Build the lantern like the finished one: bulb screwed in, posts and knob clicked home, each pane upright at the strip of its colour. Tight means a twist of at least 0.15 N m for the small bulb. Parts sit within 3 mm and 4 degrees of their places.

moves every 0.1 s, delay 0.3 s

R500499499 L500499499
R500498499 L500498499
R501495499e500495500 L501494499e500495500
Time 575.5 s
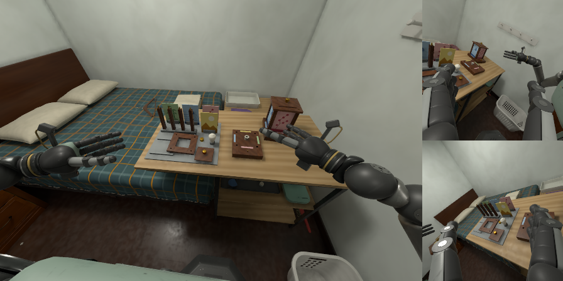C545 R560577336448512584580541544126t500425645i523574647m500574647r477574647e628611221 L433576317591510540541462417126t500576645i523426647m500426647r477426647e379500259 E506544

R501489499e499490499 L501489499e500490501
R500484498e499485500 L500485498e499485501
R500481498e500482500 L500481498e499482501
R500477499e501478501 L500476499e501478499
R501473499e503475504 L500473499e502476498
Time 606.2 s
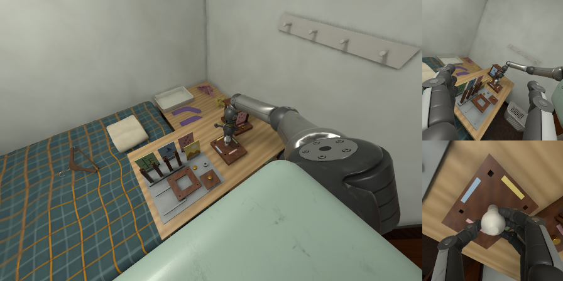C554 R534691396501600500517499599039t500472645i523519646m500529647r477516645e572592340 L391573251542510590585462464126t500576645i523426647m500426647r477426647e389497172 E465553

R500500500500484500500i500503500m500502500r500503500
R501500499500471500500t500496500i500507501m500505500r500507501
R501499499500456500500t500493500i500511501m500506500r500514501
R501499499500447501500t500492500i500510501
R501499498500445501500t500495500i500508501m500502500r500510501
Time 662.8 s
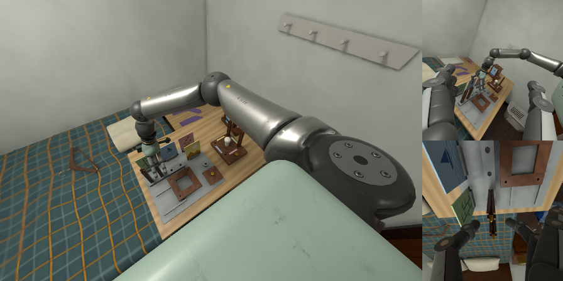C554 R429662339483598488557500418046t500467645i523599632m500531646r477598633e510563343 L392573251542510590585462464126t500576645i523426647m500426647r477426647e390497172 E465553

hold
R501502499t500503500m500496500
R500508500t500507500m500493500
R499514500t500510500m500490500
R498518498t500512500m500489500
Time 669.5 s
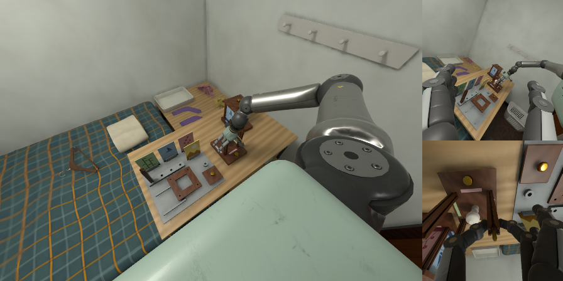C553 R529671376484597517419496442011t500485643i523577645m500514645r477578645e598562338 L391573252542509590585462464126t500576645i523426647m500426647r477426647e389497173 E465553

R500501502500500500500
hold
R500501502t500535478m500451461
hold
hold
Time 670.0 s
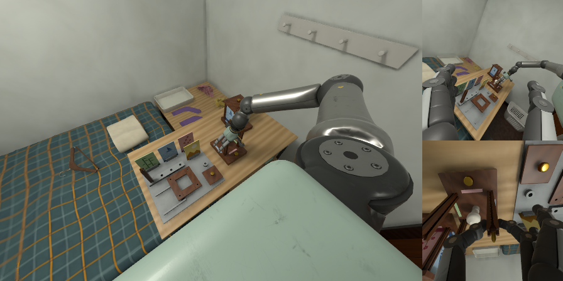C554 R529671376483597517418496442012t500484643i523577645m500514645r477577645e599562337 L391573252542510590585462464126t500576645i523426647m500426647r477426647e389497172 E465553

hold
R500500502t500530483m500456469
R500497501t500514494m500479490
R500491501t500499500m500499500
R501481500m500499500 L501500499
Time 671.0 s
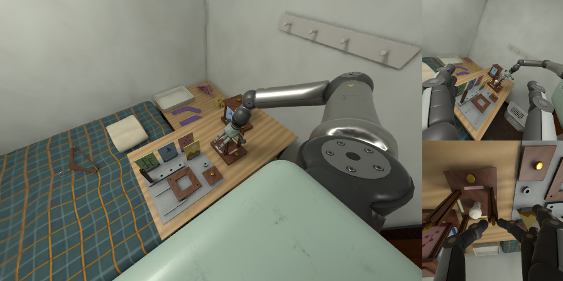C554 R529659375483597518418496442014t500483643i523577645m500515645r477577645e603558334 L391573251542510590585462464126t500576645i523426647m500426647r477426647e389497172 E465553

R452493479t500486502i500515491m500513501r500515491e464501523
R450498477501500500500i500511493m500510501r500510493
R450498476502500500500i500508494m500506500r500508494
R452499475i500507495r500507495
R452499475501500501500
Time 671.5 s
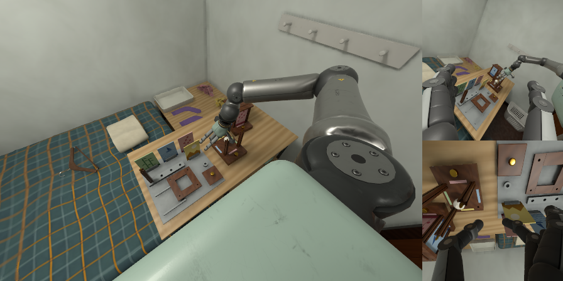C554 R507651365483597519418497442040t500470645i523595635m500528647r477596635e589558343 L391573251542510590585462464126t500576645i523426647m500426647r477426647e389497172 E465553

R453499477502501501500m500501500e446504513
R451500477i500501499
R450500477502500501500
R452500476e441499502
R453499477502500501500e440491499
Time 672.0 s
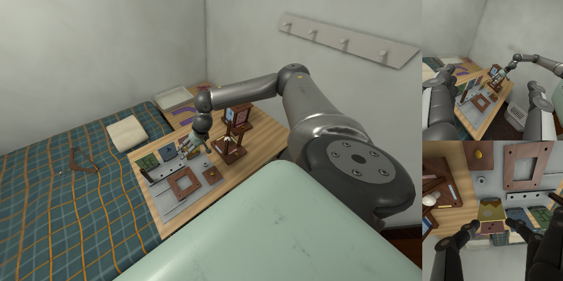C554 R480651353482596522418498443046t500467645i523602629m500531646r477602629e561562352 L391573251542510590585462464126t500576645i523426647m500426647r477426647e389498172 E465553

R453500478e441494494
R453502477502500501500e441496489
R453503477e442493485
R452504477501500501500
R453505478502500500500
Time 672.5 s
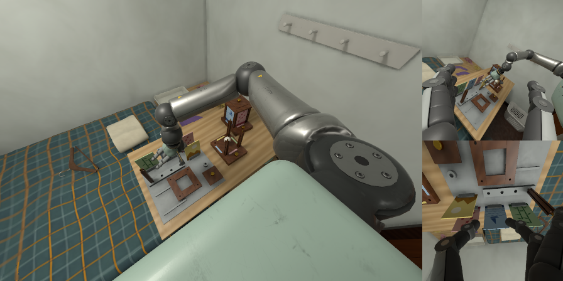C554 R453652341481595525418499443046t500467645i523603629m500531646r477602629e529559351 L392573251542510590585462464126t500576645i523426647m500426647r477426647e389497172 E465553

R453508478
R454509479501500501500
R459512482
R467515488501500501500e469509474
R480516495
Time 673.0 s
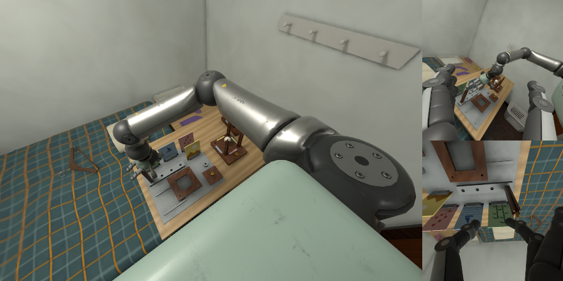C554 R426656329482594527418500443046t500467645i523603629m500531646r477602629e501562338 L392573251542510590585462464126t500576645i523426647m500426647r477426647e390497172 E465553

R491513500
R499508502
hold
hold
hold
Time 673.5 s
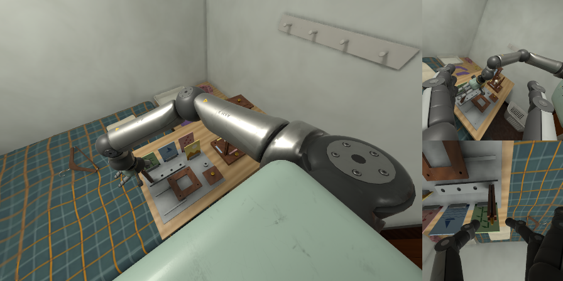C554 R416663327481594528417501444046t500467645i523603629m500531646r477602629e492567330 L392573251542510590585462464126t500576645i523426647m500426647r477426647e390497173 E465553

hold
hold
R499508502500500501500t500504500m500497500
R498517505500500502500t500507500m500493500
R498521505t500511500m500490500
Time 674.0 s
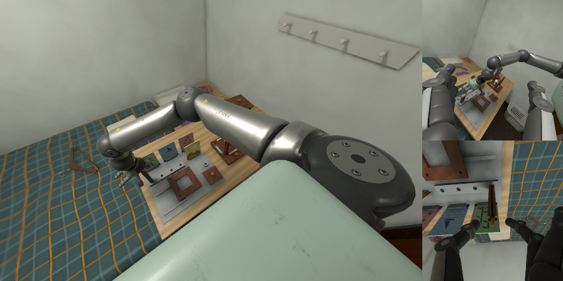C554 R415664327481594528418500443046t500467645i523603629m500531646r477602629e492567330 L392573251542510590585462464126t500576645i523426647m500426647r477426647e390497172 E465553

R498518505t500512500m500488500
R499510503500500501500t500513500m500488500
R500503500t500504500m500497500
Rt500512496i500497502m500484494r500499501
Rt500524488i500494505m500466481r500496503
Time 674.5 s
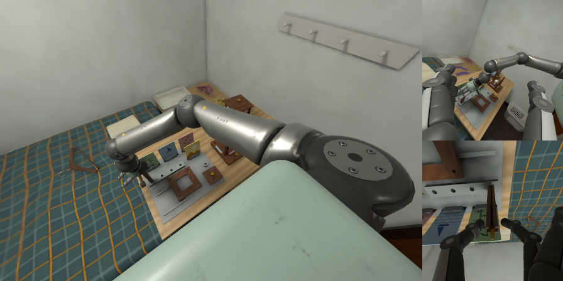C554 R414673329480594528417499444022t500479645i523603629m500519647r477602629e492572328 L392573251542510590585462464126t500576645i523426647m500426647r477426647e390497172 E465553

Rt500536478i500494505m500451463r500493505
Rt500537476i500494505m500451461r500494505
Ri500494505m500451461r500494505
Rt500535477i500493505r500493505
Rt500534478i500493504
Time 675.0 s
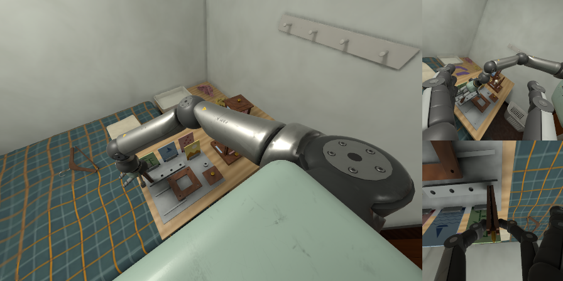C554 R414673329479594528417499444012t500485644i523597634m500515645r477597634e492572328 L392573251542510590585462464126t500576645i523426647m500426647r477426647e390497172 E465553

Ri500493504r500493504
R502498500i500493504r500493504
Ri500493504r500493504
R502499500i500493504r500493504
R502499500i500493503r500493503
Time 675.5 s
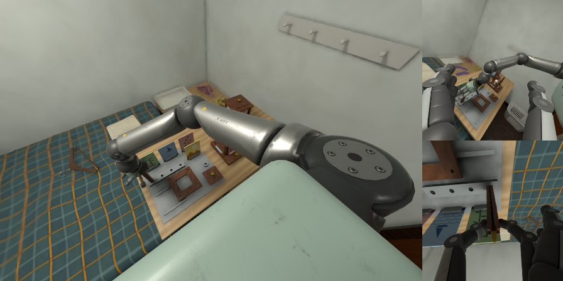C554 R414673329479594528417499444012t500485643i523587640m500515645r477588640e492572328 L392573251542510590585462464126t500576645i523426647m500426647r477426647e390497172 E465553

hold
hold
R502490500
R504481501
R516476505
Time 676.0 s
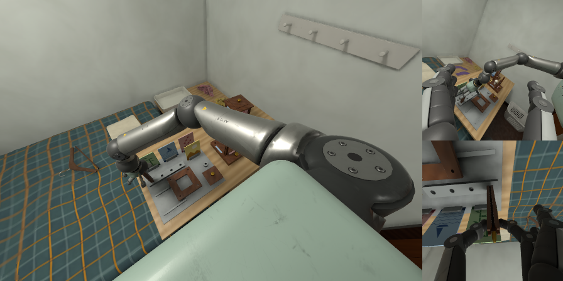C554 R414673329479594528417499444012t500485643i523578645m500515645r477578644e492572329 L392573251542510590585462464126t500576645i523426647m500426647r477426647e390497172 E465553

R530477510e522483523
R543483516e531485527
R549491519
R552496520
R552498522
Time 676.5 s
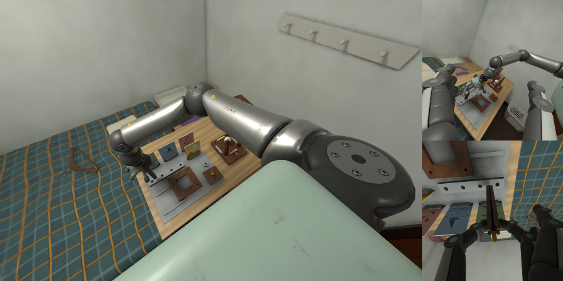C554 R425662333479594528418499443012t500485643i523578645m500515645r477578644e503565339 L392573251542509590585462464126t500576645i523426647m500426647r477426647e390497173 E465553

R550498523
R549498525e550492518
R548498527499500500500e549491513
R547498529e552491511
R546498530
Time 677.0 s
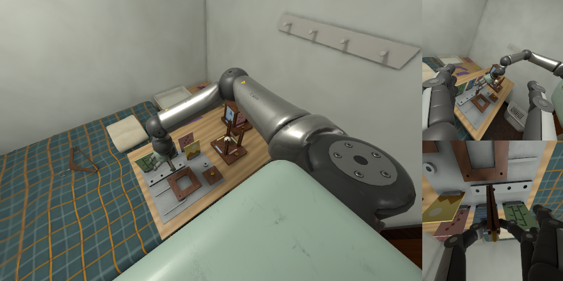C554 R452661345479594528418498443012t500485643i523578645m500515645r477578644e529562350 L392573251542510590585462464126t500576645i523426647m500426647r477426647e389497172 E465553

R545497531
R544498532
R544498534e547494497
R542498535499500501500e545494494
R541497537e541495492
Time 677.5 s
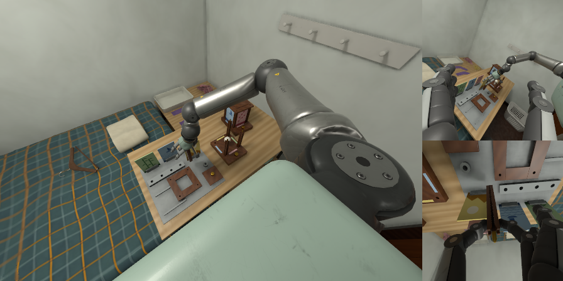C554 R476660362479594528418498443012t500485643i523578645m500515645r477578644e557558353 L391573251542510590585462464126t500576645i523426647m500426647r477426647e389497172 E465553

R540498539e535495492
R537498540e527494493
R535498540
R533499540
R531504538
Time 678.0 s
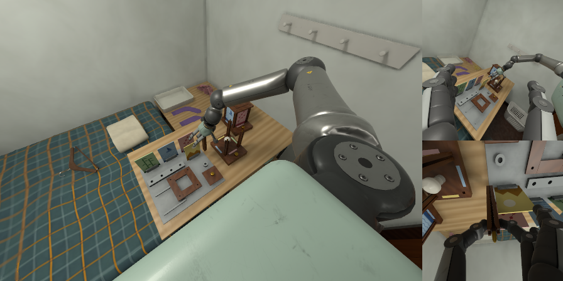C554 R498659382478594527418497443012t500485643i523578645m500515645r477578644e578555348 L391573251542510590585462464126t500576645i523426647m500426647r477426647e389497172 E465553

R525509530
R516513518
R506513506
R501509500
hold
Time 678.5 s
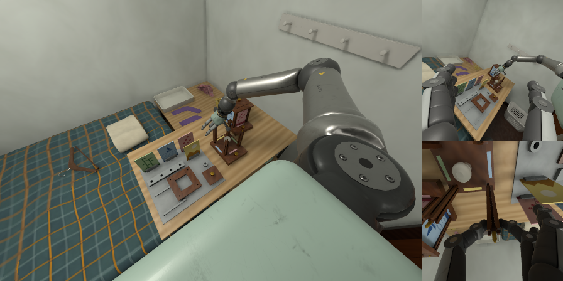C554 R512662399478594527418497443012t500485643i523578645m500515645r477578644e583556346 L391572251542510590585462464126t500576645i523426647m500426647r477426647e389497172 E465553

hold
hold
hold
hold
hold
R500499499
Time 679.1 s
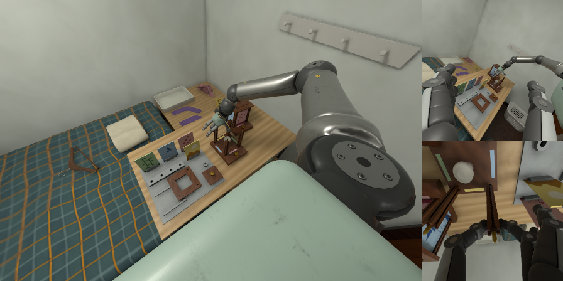C554 R513665400478594527418497443012t500485643i523578645m500515645r477578644e582557346 L391573251542510590585462464126t500576645i523426647m500426647r477426647e389497172 E465553

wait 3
R500500499499499501500
R500502499
R500504500499499501500
R500504500
R500504499
R500504499
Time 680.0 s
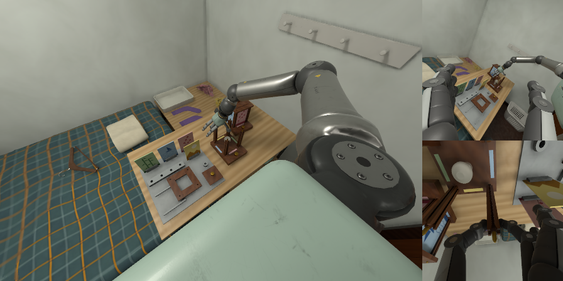C554 R512665400477594526418495443012t500485643i523578645m500515645r477578644e582558346 L391573251542510590585462464126t500576645i523426647m500426647r477426647e389497172 E465553

R501503499
R502504499
R502506499t500534479m500450460r500499501
R502508499
R502510499
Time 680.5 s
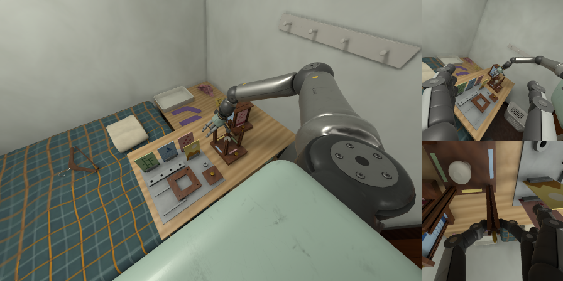C554 R512667400476594525419495442012t500485643i523578645m500515645r477578644e581559347 L391573251542510590585462464126t500576645i523426647m500426647r477426647e389497172 E465553

R501500500500500500500
hold
hold
hold
hold
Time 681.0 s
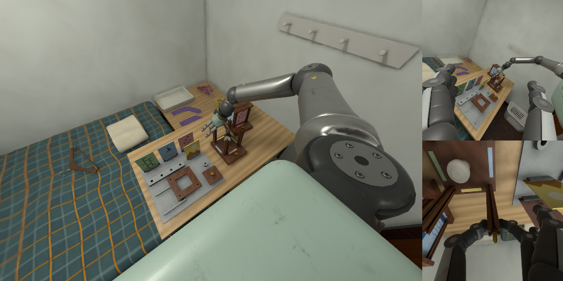C553 R512667401476594526419495442012t500485643i523578645m500515645r477577645e581559347 L391573251542510590585462464126t500576645i523426647m500426647r477426647e389497172 E465553

hold
R502499499
R501497499
R501497500
hold
